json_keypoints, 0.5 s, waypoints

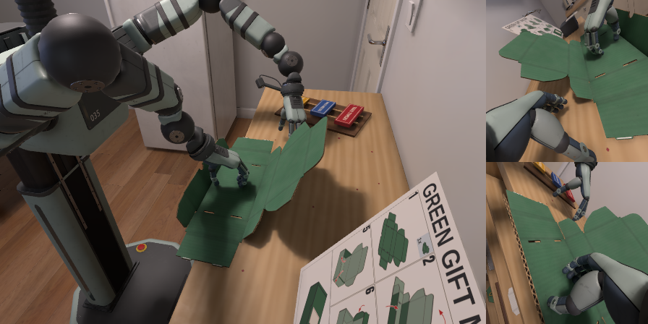R 428 -13 895, -1 2 -100, 93 38 0, 44, tips 13 11 104, 18 67 105, 3 68 105, -10 68 102. L 554 177 917, -14 -4 -99, -46 89 3, 81, tips 13 10 103, 18 -89 104, 3 -89 105, -11 -90 102. Base. Camera 611 -583 1399, -19 78 -60, 98 22 -4
{"right": {"points": [429.1, -15.2, 1015.1, 398.7, -25.4, 895.1, 458.2, -1.2, 895.1], "thumb": [12.6, 10.7, 104.2], "index": [18.1, 67.4, 105.2], "middle": [3.5, 67.6, 105.3], "ring": [-10.4, 68.0, 102.3]}, "left": {"points": [570.7, 181.9, 1036.2, 531.0, 222.2, 919.0, 576.9, 132.7, 915.9], "thumb": [12.7, 10.4, 103.1], "index": [18.2, -89.1, 104.2], "middle": [3.4, -89.4, 105.4], "ring": [-10.5, -90.2, 102.3]}, "base": [0.0, 0.0, 0.000]}

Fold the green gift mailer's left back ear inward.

{"right": {"points": [432.1, -15.9, 1003.8, 393.4, -29.0, 885.0, 461.9, -1.0, 882.7], "thumb": [12.7, 10.6, 104.2], "index": [17.4, 67.6, 105.0], "middle": [3.1, 86.6, 106.9], "ring": [-10.4, 68.1, 102.2]}, "left": {"points": [558.5, 166.5, 1030.9, 521.9, 206.8, 912.8, 564.9, 115.9, 911.2], "thumb": [13.0, 10.4, 103.0], "index": [17.9, -89.8, 104.5], "middle": [3.4, -89.6, 105.4]}, "base": [0.1, 0.0, 0.000]}
